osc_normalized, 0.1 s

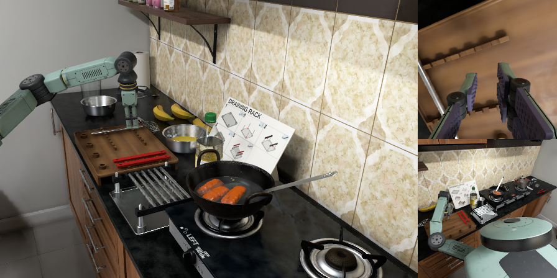R 785 104 132, 10 11 -99, -32 -94 -13, 24. Base. Camera 364 -1333 699, 43 81 -39, 89 -46 4

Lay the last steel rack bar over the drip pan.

[0.051, 0.170, -0.006, -0.052, 0.030, 0.113, 0.60, 0.000, 0.000, 0.000]
